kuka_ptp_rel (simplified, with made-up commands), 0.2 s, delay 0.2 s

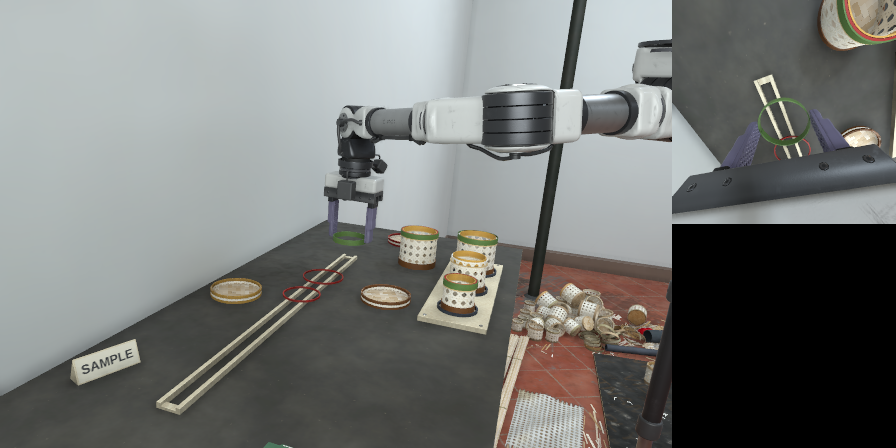R joints -56 87 96 95 94 85 56, 772 76 74, 1 0 -100, -100 9 -1, 70. Torso joints 616. Base. Camera 434 1045 357, 35 -90 -25, -93 -37 5

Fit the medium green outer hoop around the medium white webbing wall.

PTP_REL {A1 -5.93, A2 1.03, A3 -0.03, A4 9.07, A5 -0.25, A6 0.19, A7 -3.07}
GRIP(60.0)
